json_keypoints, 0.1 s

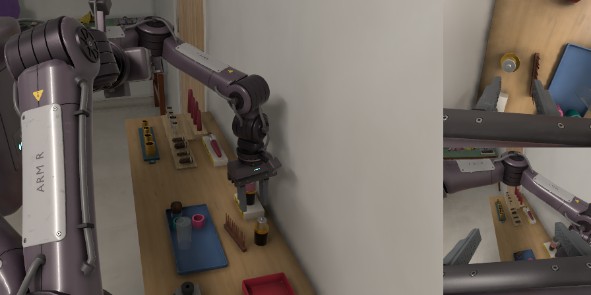R 318 40 493, 16 92 -37, 98 -13 12, 110. L 573 137 117, 6 -5 -100, -95 -31 -4, 46. Base. Camera 385 -673 718, 12 87 -47, 99 -13 0
{"right": {"points": [298.2, -69.8, 536.5, 253.7, 48.3, 484.7, 381.7, 31.9, 500.4]}, "left": {"points": [565.9, 143.2, 236.9, 541.9, 127.1, 115.8, 604.7, 147.3, 118.7]}, "base": [0.0, 0.0, 0.000]}

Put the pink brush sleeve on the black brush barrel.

{"right": {"points": [298.6, -69.1, 536.4, 254.1, 49.0, 484.6, 382.1, 32.6, 500.3]}, "left": {"points": [542.4, 157.2, 232.2, 525.6, 132.3, 111.4, 584.8, 161.2, 115.3]}}
